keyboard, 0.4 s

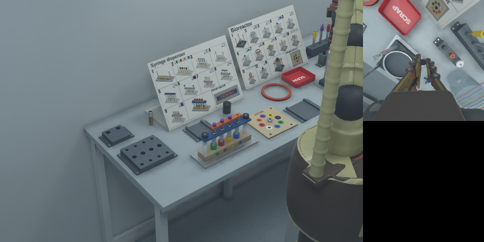R 707 1284 2374, 1 100 0, 12 0 99, 12. Base. Camera 1460, 0 59 81, 100 1 0

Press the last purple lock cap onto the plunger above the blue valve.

> a58 r30 s67 q4 x12
